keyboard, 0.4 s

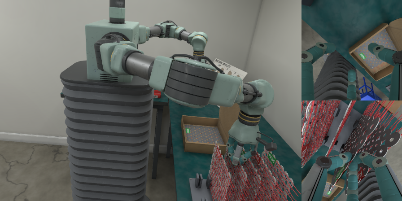R 317 459 587, 0 100 0, -100 0 4, 0, tips 0 -8 146, 5 6 144, -5 6 145. L 297 411 1243, 7 100 0, 97 -7 -22, 69, tips 0 43 147, 37 -21 147, -37 -21 147. Base. Camera 661, 3 41 91, 100 -7 0

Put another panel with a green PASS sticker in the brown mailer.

R> r70 z43 thumb 0 0 1 middle 2 1 -1
